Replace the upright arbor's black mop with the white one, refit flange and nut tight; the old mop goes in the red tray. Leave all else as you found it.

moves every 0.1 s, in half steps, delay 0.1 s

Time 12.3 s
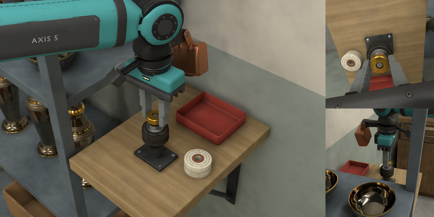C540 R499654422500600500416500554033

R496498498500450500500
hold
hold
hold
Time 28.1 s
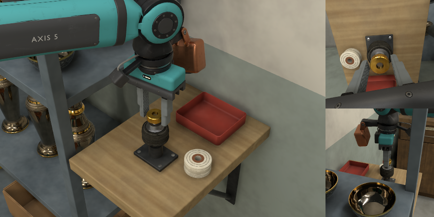C540 R499653422500600500423500563041

R496498500500648500500
R498498500500648500500
R498498500500648500500
R498498500498648500500
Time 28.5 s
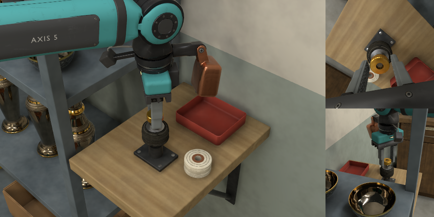C540 R499653422500600500494500600041

R498496500498650500500
R498496500498650500500
R498496500500650500500
R498498500500648500500
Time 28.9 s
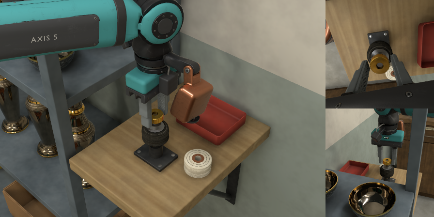C540 R499653422500600500570500571041

R498498500500648500500
R498498500500648500500
R498498500500648500500
R498498500500644500500
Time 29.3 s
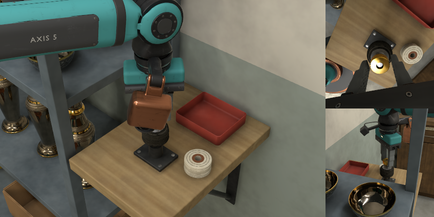C540 R499653422500600500600500496041

R498498500500618500500
R498498500500580502485
R498496500500512500500
R498496500500450500500
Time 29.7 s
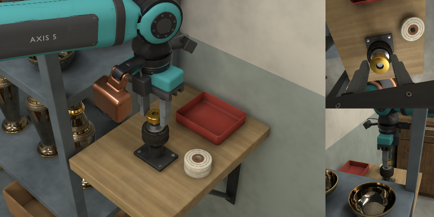C540 R499653422500600500574500433035

R498496500500396500500
R498496500500368500500
R498496500500356500500
R498496500500352500490
